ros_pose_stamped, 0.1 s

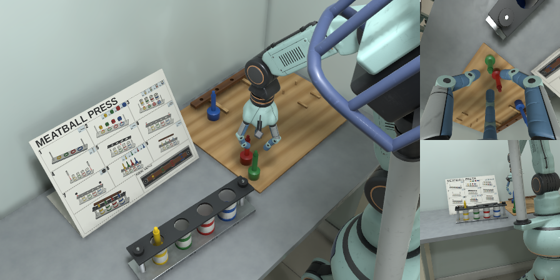R 344 -40 162, 0 0 -100, 100 -6 0, 42, tips 0 -29 147, 25 15 147, -25 15 147. Base. Camera -61 787 1128, 39 -57 -73, -83 -56 0
pose: {position: {x: 0.3437, y: -0.0398, z: 0.1624}, orientation: {x: -0.727, y: -0.687, z: -0.003, w: 0.000}}
gripper: {position: 0.0421}
thumb: {thumb_x: 0.0000, thumb_y: -0.0290, thumb_z: 0.1471}
index: {index_x: 0.0254, index_y: 0.0146, index_z: 0.1469}
middle: {middle_x: -0.0247, middle_y: 0.0148, middle_z: 0.1469}
base: {forward: 0.0000, left: 0.0000, turn_left: 0.000}

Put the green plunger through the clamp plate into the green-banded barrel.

pose: {position: {x: 0.3442, y: -0.0407, z: 0.1554}, orientation: {x: -0.727, y: -0.687, z: -0.002, w: 0.000}}
gripper: {position: 0.0424}
index: {index_x: 0.0254, index_y: 0.0147, index_z: 0.1468}
middle: {middle_x: -0.0255, middle_y: 0.0143, middle_z: 0.1464}
base: {forward: 0.0000, left: 0.0001, turn_left: 0.000}
